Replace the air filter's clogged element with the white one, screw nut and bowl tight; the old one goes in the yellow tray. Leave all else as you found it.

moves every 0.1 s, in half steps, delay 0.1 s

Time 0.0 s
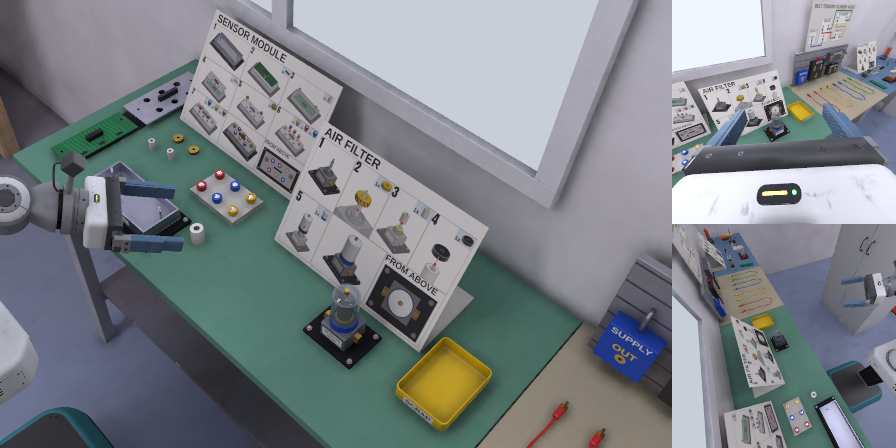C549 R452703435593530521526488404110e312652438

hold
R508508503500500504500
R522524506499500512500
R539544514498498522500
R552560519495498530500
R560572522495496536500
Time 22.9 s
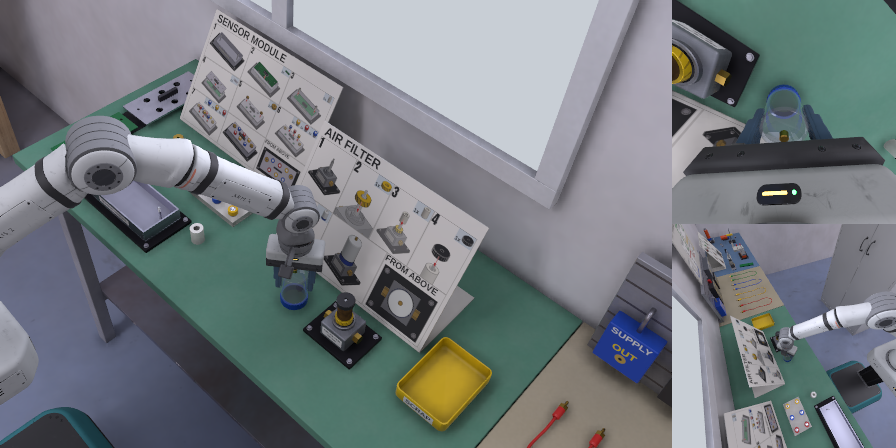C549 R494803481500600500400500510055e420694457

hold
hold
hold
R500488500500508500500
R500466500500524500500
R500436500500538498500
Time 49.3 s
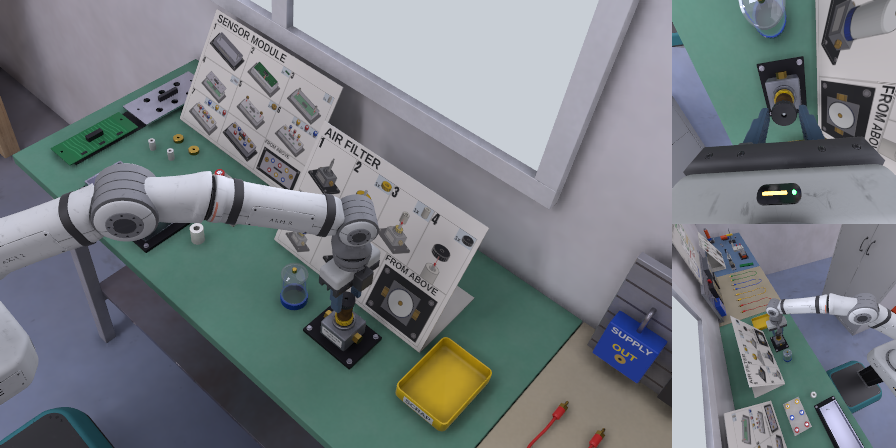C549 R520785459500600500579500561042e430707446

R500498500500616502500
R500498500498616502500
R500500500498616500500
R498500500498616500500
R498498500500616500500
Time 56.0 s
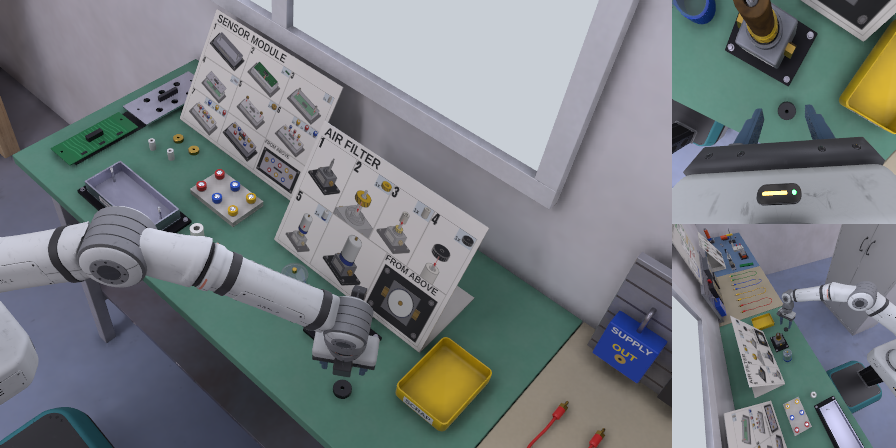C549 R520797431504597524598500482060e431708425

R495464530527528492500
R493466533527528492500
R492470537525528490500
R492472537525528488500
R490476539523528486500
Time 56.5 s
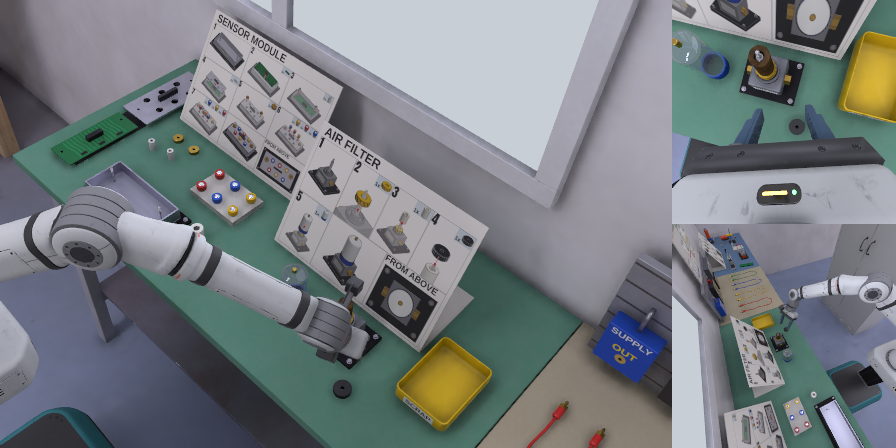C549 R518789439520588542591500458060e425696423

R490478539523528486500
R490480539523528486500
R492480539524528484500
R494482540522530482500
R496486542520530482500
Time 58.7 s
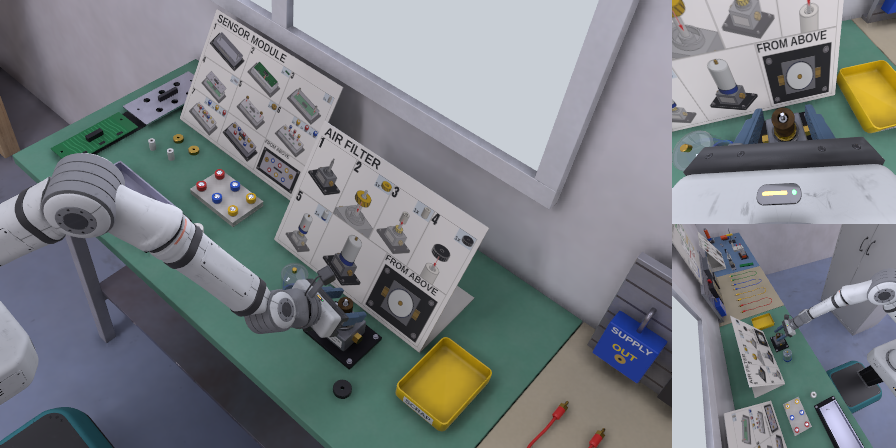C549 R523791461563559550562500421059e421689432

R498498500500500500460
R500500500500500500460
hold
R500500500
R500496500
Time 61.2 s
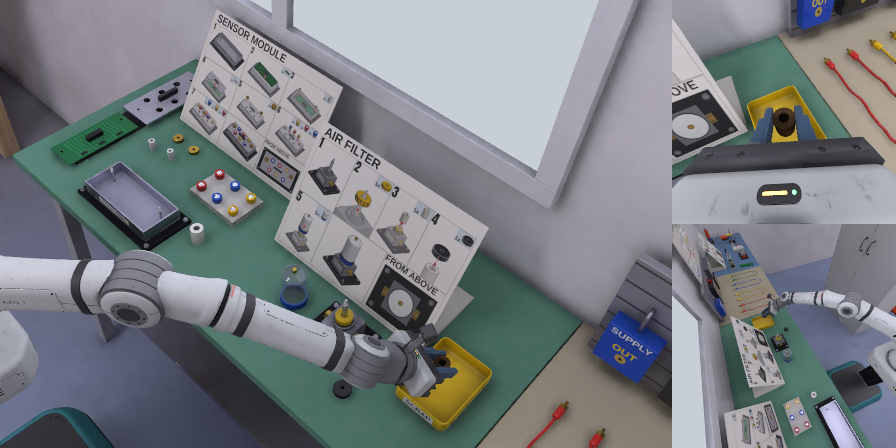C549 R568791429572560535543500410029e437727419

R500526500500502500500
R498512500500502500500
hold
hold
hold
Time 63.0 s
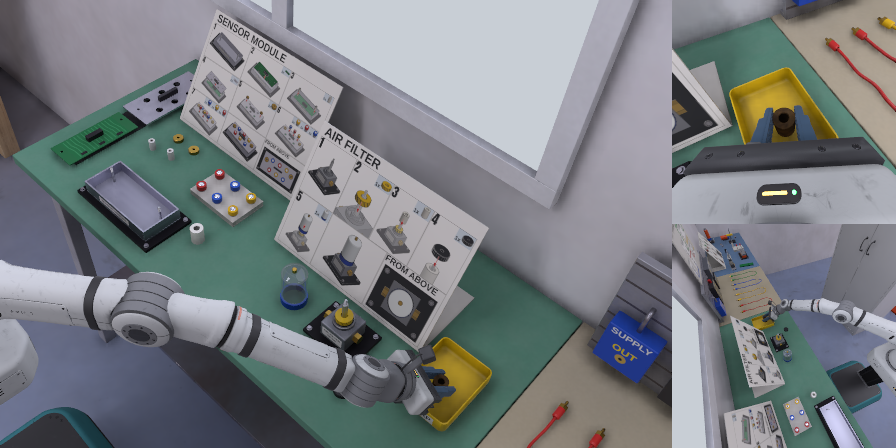C549 R569805428573559533542500409029e439741419

R500514500
hold
R500504500
hold
hold
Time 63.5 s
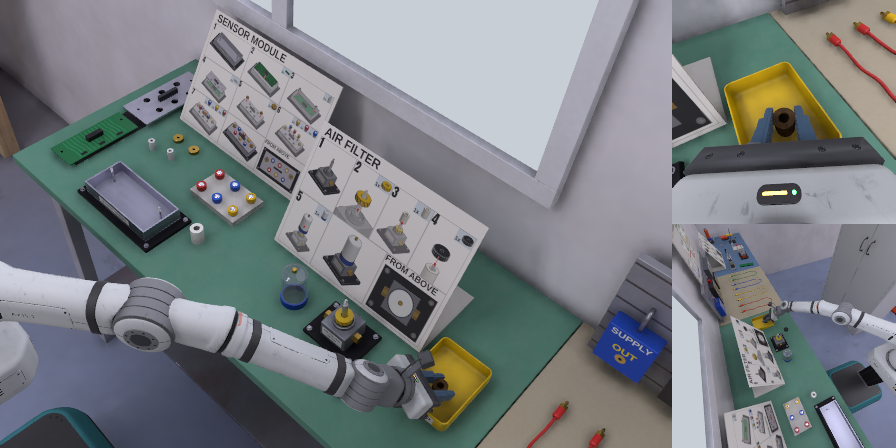C549 R569808428573559533542500409029e439744419

R500504500500500500519
hold
hold
hold
R498492500
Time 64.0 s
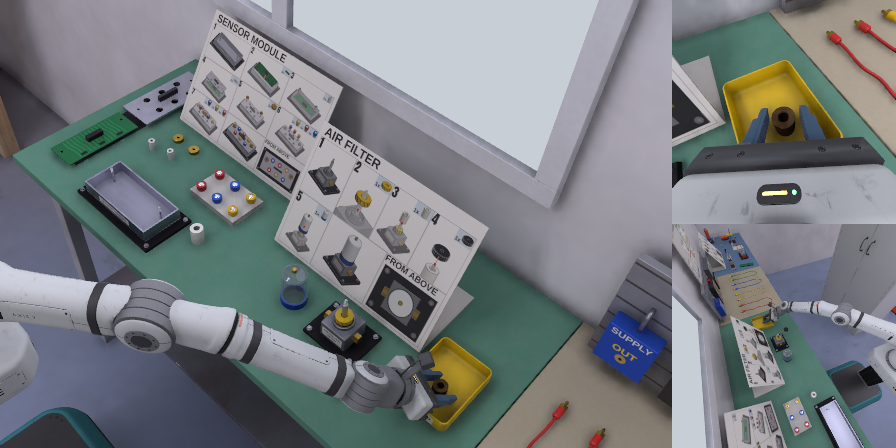C549 R569809428573559533542500409048e439744419

R494474497
R486450497500498500500
R472422497500492500500
R456408502500484500500
R428420515500476500500
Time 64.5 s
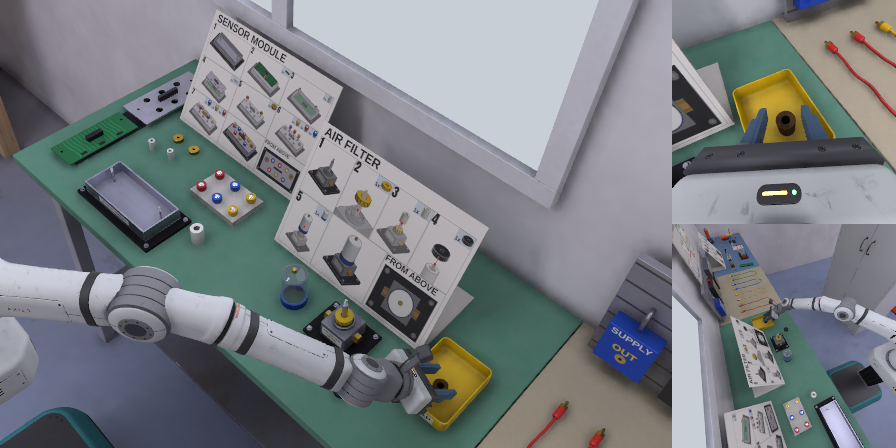C549 R567800427573559535543500410048e438733418

R403448531500472500500
R387478544500470500500
R383494547500470500500
R381504549502470500500
R379504549502470500500
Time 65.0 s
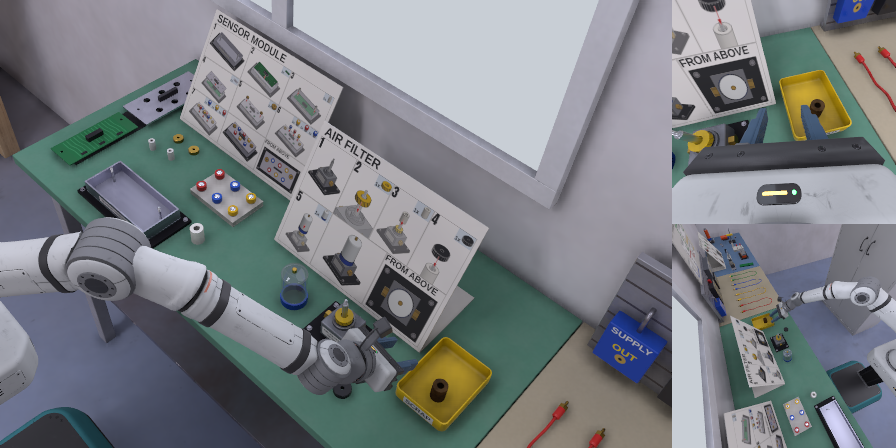C549 R544789434564559550562499422048e429705417

R379504549500470500500
R379504549500470500500
R379506551502468500500
R379506551502468500500
R381506549502468500500
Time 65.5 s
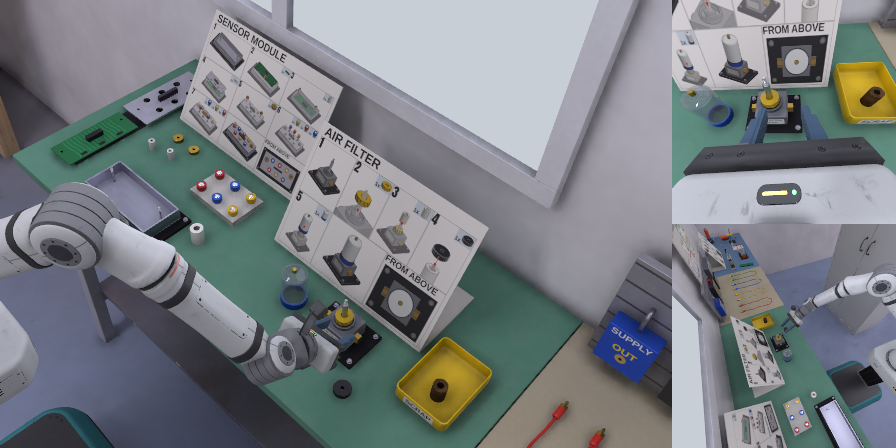C549 R514789446550558564579499439048e420689419

R379504549500470500500
R379504549500470502500
R379504549500470502500
R379506547502468500500
R379506547502468500500
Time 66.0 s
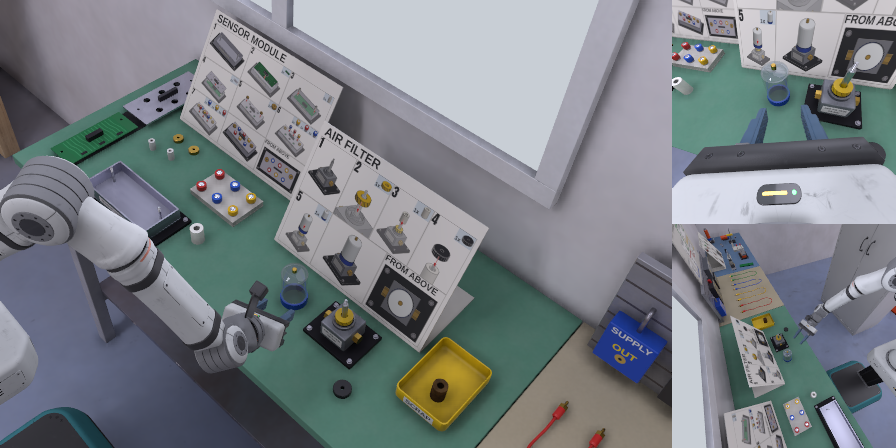C549 R484790458532558575592499461048e412680421

R379504547502470500500
R379506551500470502500
R386508562500470502500
R397510575500468500500
R417512593502470500500
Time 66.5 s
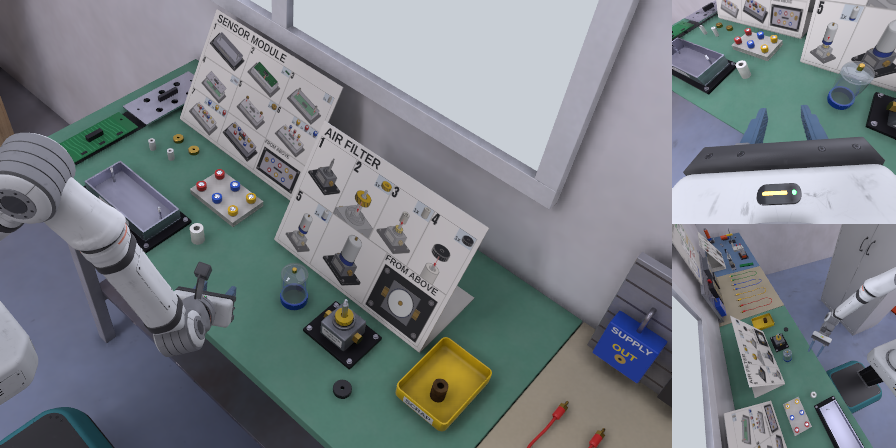C549 R454792470513558581599500485048e407674426

R438514605502474502500
R463514615502484502500
R481516619
R493516618
R498514610500500500500
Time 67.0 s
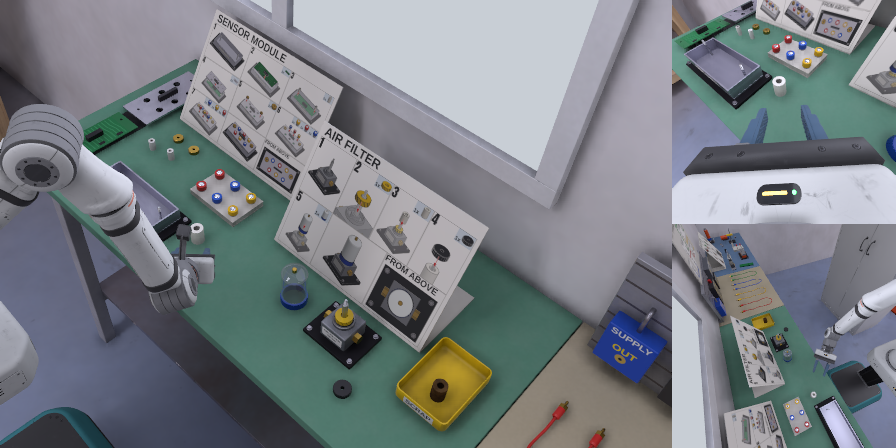C549 R440795496498557582600500502048e408675442

R500510588
R500508562
R501504532
hold
hold
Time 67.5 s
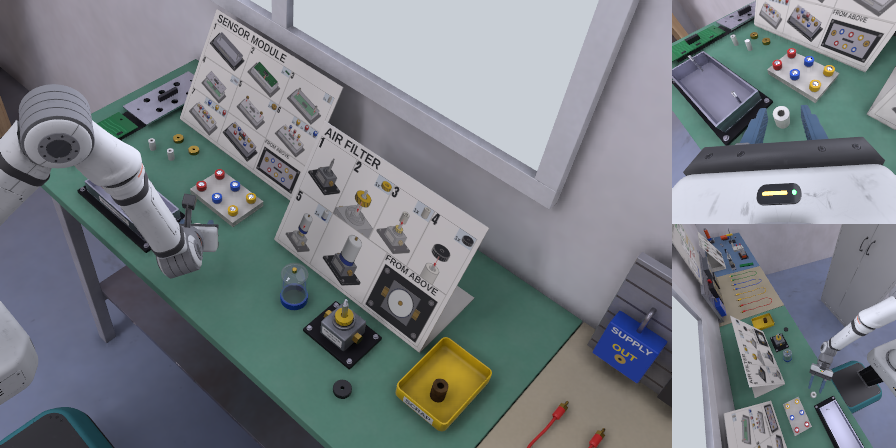C549 R440798515498557582600500502048e408678455

hold
hold
hold
R502500498
hold
R500502498
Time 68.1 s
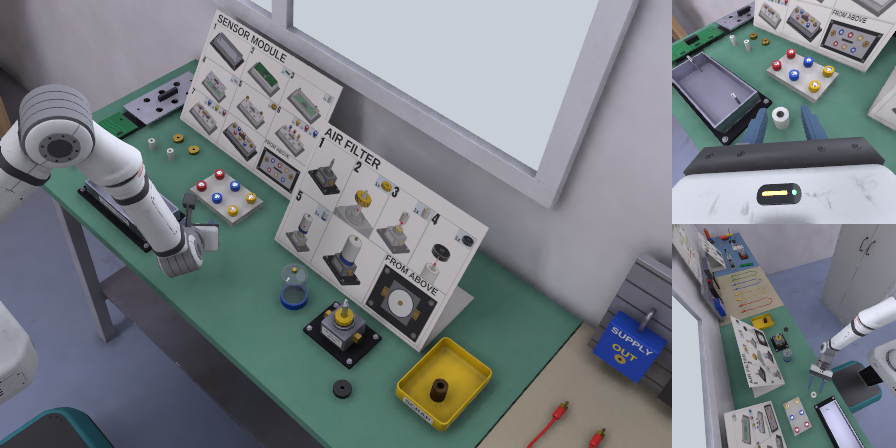C549 R440798515498557582600500502048e408678455

hold
hold
R500498500
R496506504
R489518509
R486534517
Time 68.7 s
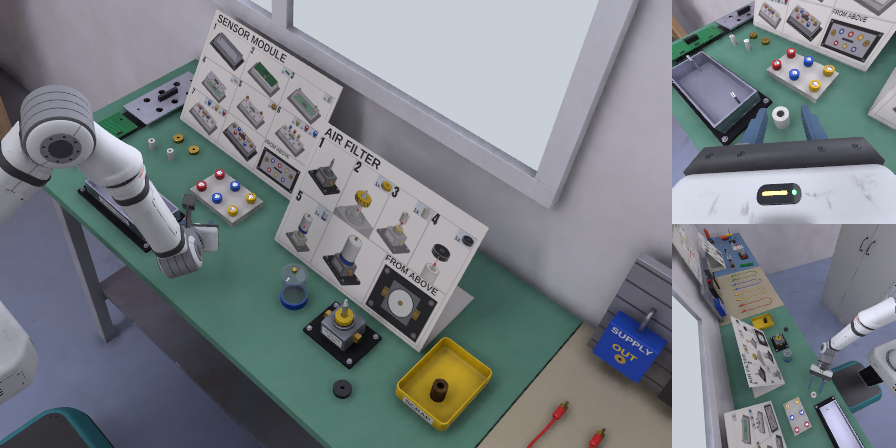C549 R439799516498557582600500502048e408678455

R492542523
R496544524
R498538522
R499524514
R499512508
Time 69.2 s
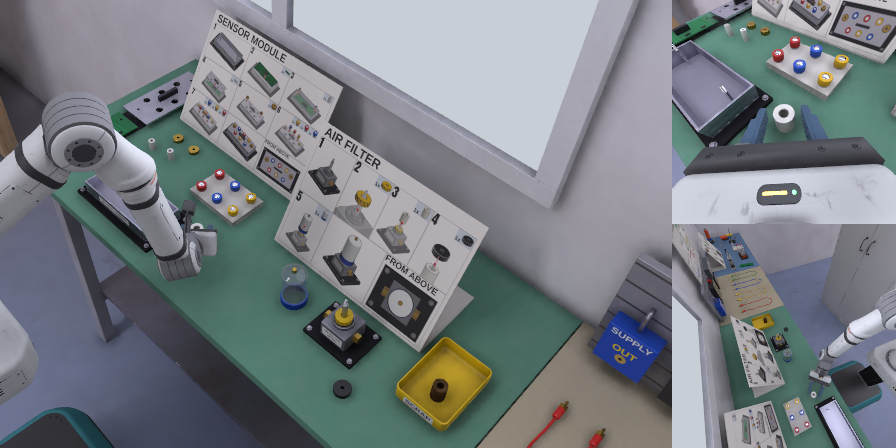C549 R438808521498557582600500502048e413686461

hold
hold
hold
R500498498500500500460
R500498498500500500460
R500500500500500500460
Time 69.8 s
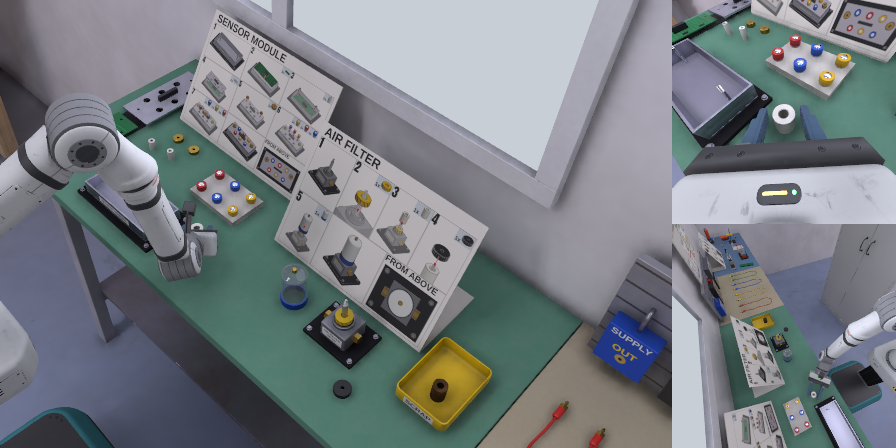C549 R438809521498557582600500502041e414687462

R500500500500500500464
hold
hold
R500486500
R500464500500502500500
R504434496500508500500
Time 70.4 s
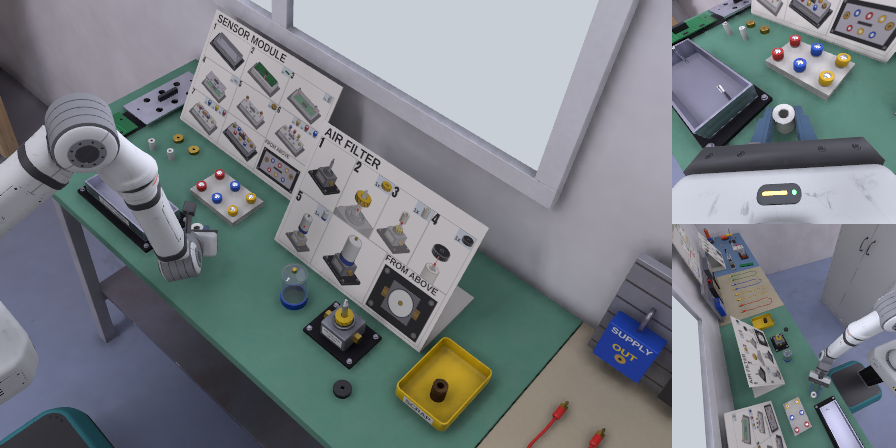C549 R438808521498557582600500502029e413686462

R513408491500518500500
R534400477500524500500
R558410459500528500500
R582436443500528500500
R597460433500530500500
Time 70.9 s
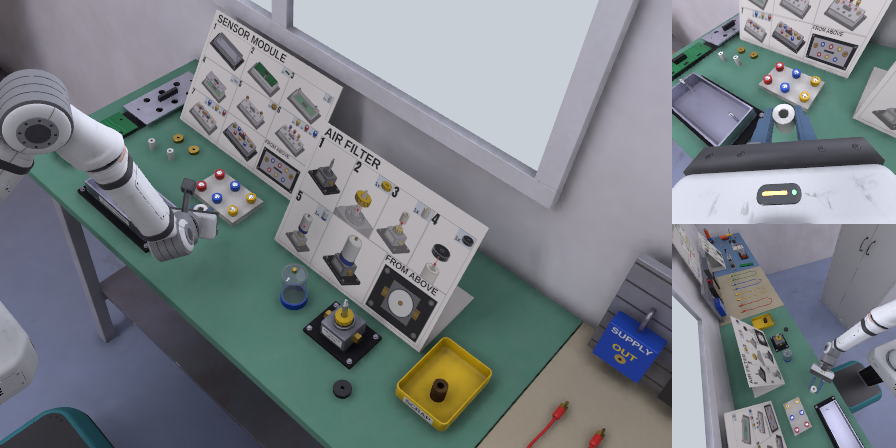C549 R444788517511557582599500487029e400671455

R601474429500530500500
R601478427500530500500
R601480425500530500500
R603480425500530500500
R603480425500530498500
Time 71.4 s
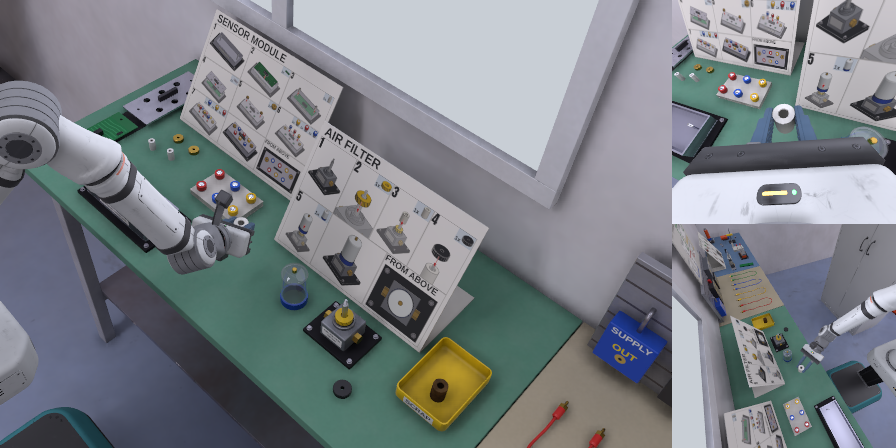C549 R469780500531557576593500463029e401669445

R601480425500530498500
R602480423498530500500
R602480423498530500500
R601480425500530500500
R599480425500530500500
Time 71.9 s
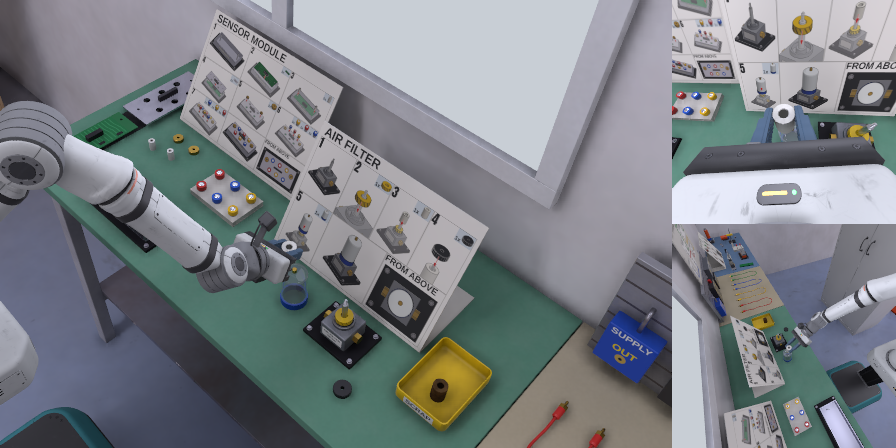C549 R495776481549557566580500440029e405672437

R599480425500530500500
R595484427500530500500
R578496441500522498500
R552516461498514498500
R526524480
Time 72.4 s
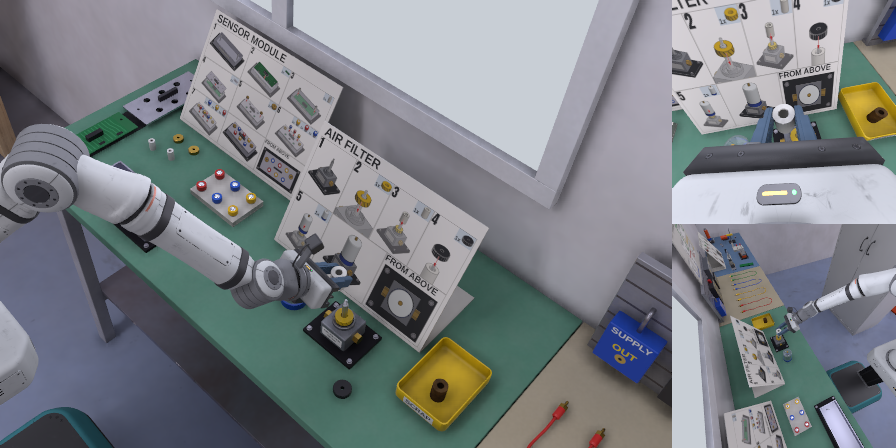C549 R518772463563557553564500423029e411678432

R509518495500502500500
hold
hold
hold
hold
R500498500
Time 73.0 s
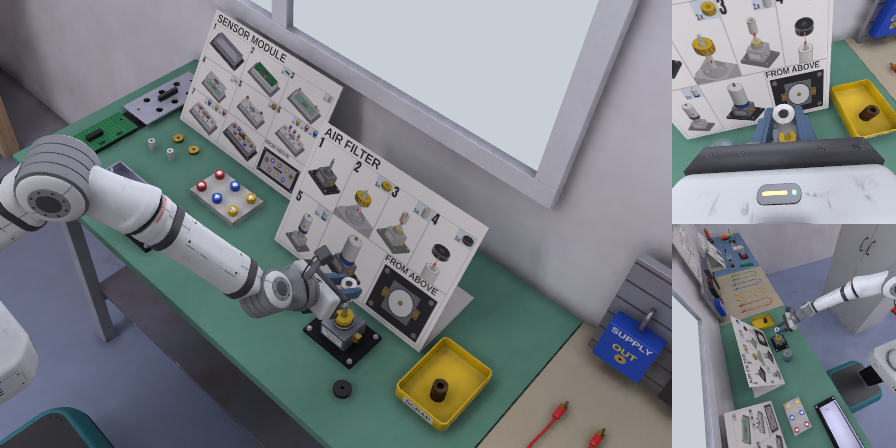C549 R522775461565557551562500421029e414681431

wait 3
R498510500
R496520500
R496532498
R498536498
R498542498
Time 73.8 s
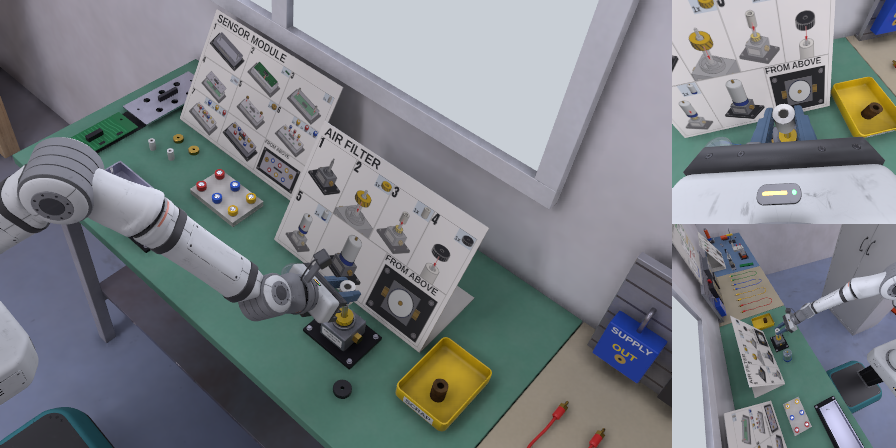C549 R521779461565557551562500422029e415682431

R500544500
R500546500
R500534500
R500520500
R500516500
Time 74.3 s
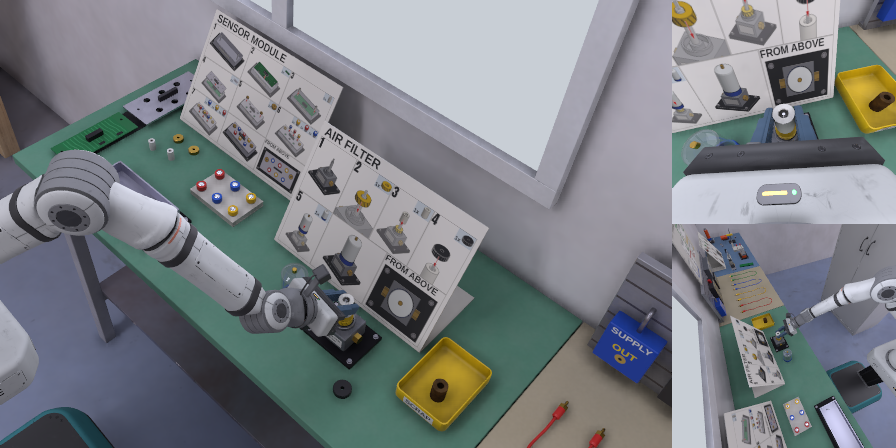C549 R521788460564557551562500422029e419687431

R500510500
hold
hold
hold
R500500500500500500527
hold
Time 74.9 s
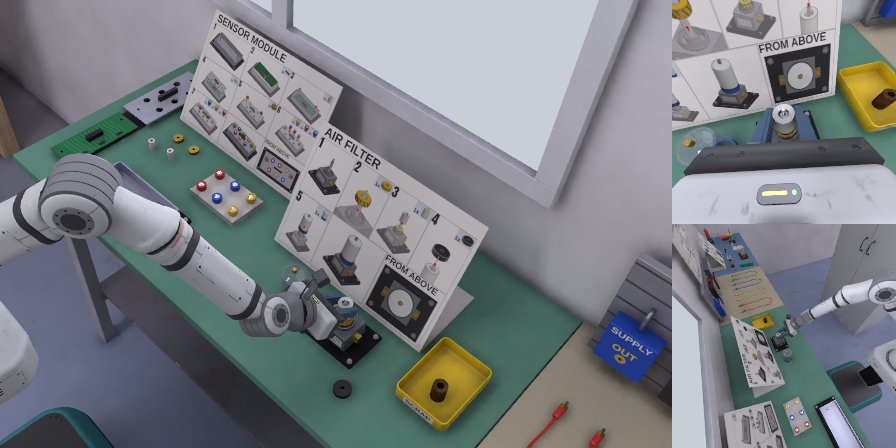C549 R521790461565557551562500422029e420689431

hold
hold
hold
hold
R492490495
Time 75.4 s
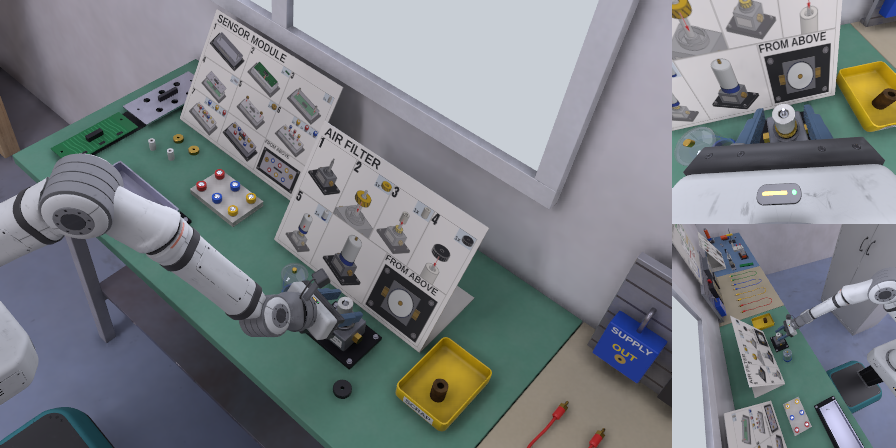C549 R521791461565557551562500422056e420689431

R479474484
R470464477498494504500
R470470475491484509500
R478482474487474515500
R487490471484468517500
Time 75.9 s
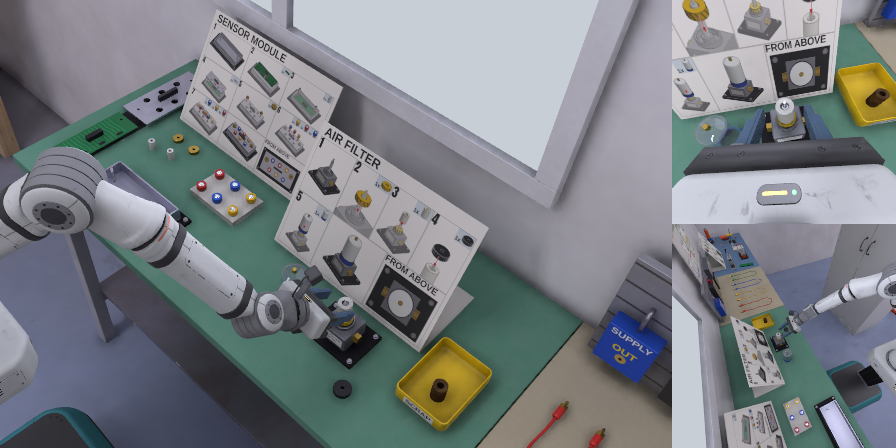C549 R516785456559561553567499426056e416683429

R493498467482466518500
R497504468480466518500
R501508468478466516500
R503510468477466514500
R505510466477466512500
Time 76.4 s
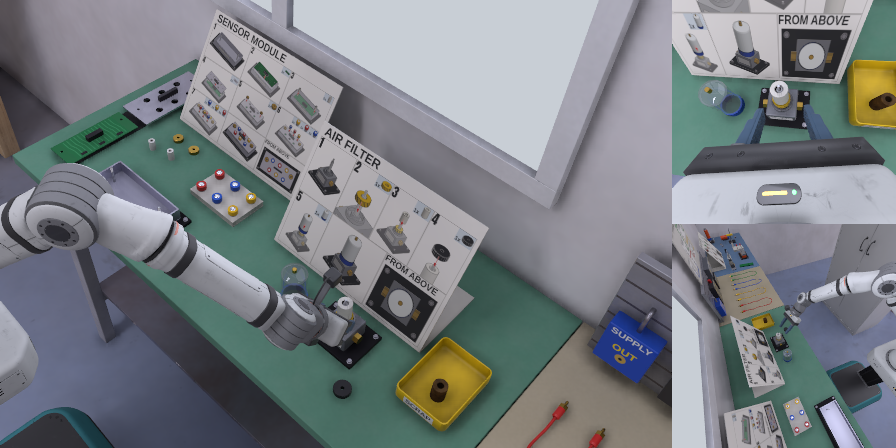C549 R515785448534576555585500448056e418687424

R505510464477466512500
R506510462477466510500
R507510465475466508500
R507512467475466506500
R507514469475466506500
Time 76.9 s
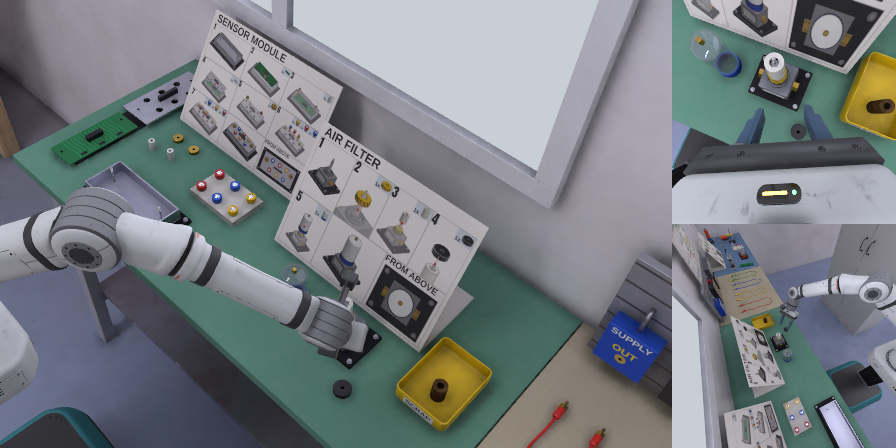C549 R517787440512589545597499475056e425696422

R507518469476466504500
R507522469476466504500
R507526472474466502500
R504530476474466500500
R504532480474466498500
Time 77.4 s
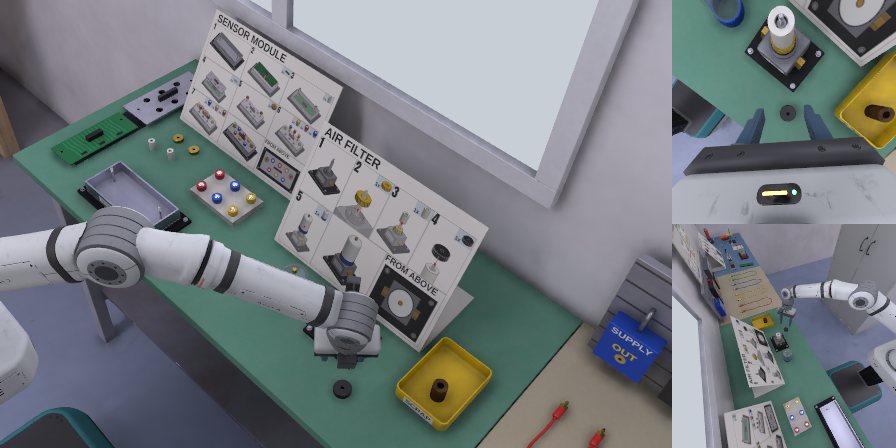C549 R519792432499597526600500504056e431707424

R504532482476466496500
R503534486476468496500
R503532490476468494500
R501530494480472494500
R500526496486480495500
